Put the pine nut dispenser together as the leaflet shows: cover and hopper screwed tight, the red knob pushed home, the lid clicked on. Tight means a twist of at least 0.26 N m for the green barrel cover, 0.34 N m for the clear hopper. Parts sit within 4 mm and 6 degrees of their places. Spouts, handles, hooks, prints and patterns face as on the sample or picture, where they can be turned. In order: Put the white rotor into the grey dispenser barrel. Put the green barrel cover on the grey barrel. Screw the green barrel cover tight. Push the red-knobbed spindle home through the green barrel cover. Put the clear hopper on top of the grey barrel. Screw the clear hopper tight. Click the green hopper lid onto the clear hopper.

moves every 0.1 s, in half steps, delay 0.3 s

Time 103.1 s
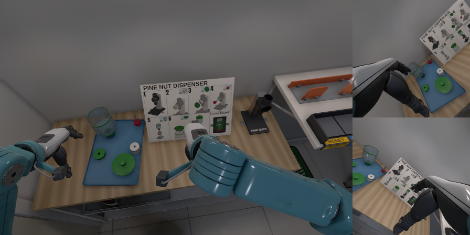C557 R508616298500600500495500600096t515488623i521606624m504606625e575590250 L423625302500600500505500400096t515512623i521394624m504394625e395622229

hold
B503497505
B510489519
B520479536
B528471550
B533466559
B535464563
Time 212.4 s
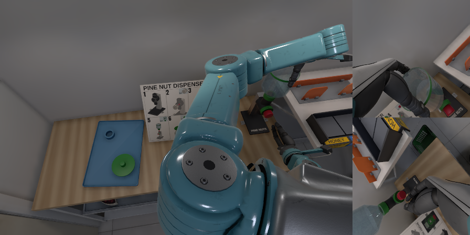C557 R596662342483492598529595513005t515537625i521557626m504556625e643620247 L597623378500600501494501400096t515514622i521393624m504399625e526581329

L497504499497596499500i500506502e483484506
L497504499498592501500
L498504501498590501500
L498504501498580501500t500493502m500504500
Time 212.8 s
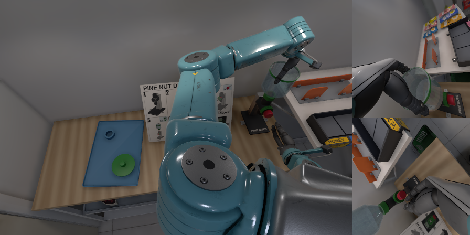C557 R596662342483492598529595513005t515537625i521557626m504556625e643620247 L597623377500600501425501433096t515511623i521393624m504397625e512580332

L498504501499566498500t500491502i500507502
L497504499499544498500
Lt499489502i500507502m500504500
hold
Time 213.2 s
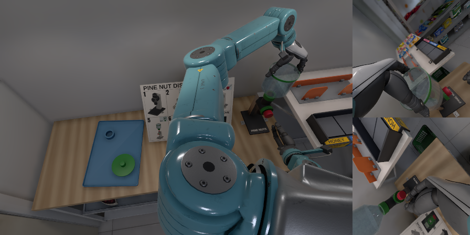C557 R596662342483492598529595513005t515537625i521557626m504556625e643620247 L597623377500600500400500491096t515512623i521393624m504397626e518577332

Lt499488503i499508503m500505501
hold
L500502500t500492502i500507502m500504500
L500504500500498500500t500497501i500502501m500501500
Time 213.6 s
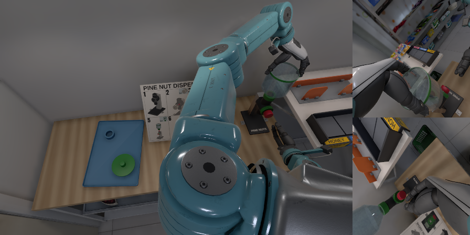C557 R596662342483492598529595513005t515537625i521557626m504556625e643620247 L597623377501600500401501510096t515510623i521394624m504398625e524575332

L500504500500496500500t501500500i500500499m500499500
L498502501t501500500i500499499m500498500
Lt501500500i500498499m500498500
Lt500502500i500497499m500497500
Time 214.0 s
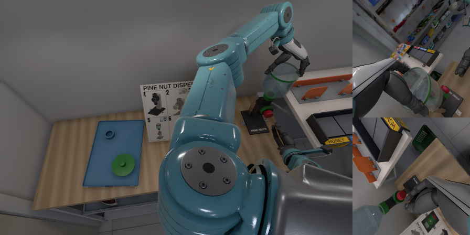C557 R596662342483492598529595513005t515537625i521557626m504556625e643620247 L597623377501600500401501510096t514511623i521394624m504398625e524575332

L500500500500492500500t500506498i500493496m500494498
L500500500500472500500t500508496i500492495m500493497e465502508
L500500500500450500500t501505497i500495497m500495497
L500500500500432500500i500499499
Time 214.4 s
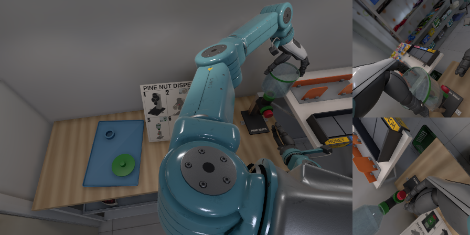C557 R596662342483492598529595513005t515537625i521557626m504556625e643620247 L596623377500600500400500509096t515513623i522391623m504395625e523575332

L502502499499420498500t500499500i500502502e457508503
L503500498499414498500i500503502
L502498499499410498500
L503498501500404500500
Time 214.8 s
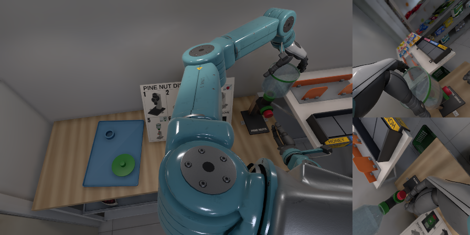C557 R596662342483492598529595513005t515537625i521557626m504556625e643620247 L596624377500600501401500483096t515520619i522385619m504388622e514576333

L503498501500396500500
L504498502500390500500
L502500503500388500500
L501500502500394500500t500495502i500504502m500504502
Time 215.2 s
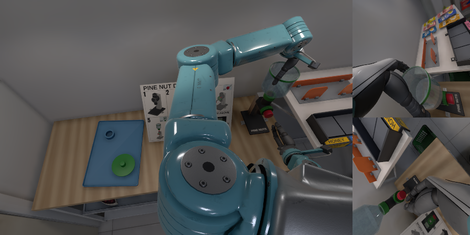C557 R596662342483492598529595513005t515537625i521557626m504556625e643620247 L596624377500600500437500422096t515519619i521387620m504388622e513577333

L500500500501414502500t500494503i500505503m500505503
L499500498501440502500i500505503m500505503
L499500498501470502500t500497502i500506503m500505502
L499500498500498500500t500497501i500506502m500505500
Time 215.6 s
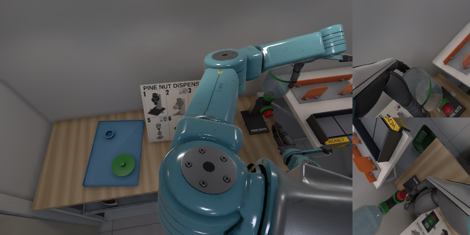C557 R596662342483492598529595513005t515537625i521557626m504556625e643620247 L597624378501600500511499401096t515518620i521389621m504389622e529578329

L499502498500526500500t500495502i499501500m500505500
L499504498498554501500t500499500m500505500e441506523
L498502501498582501500t500492503i500502501m500502501
L498502501500602500500t500485504i500508503m501504501
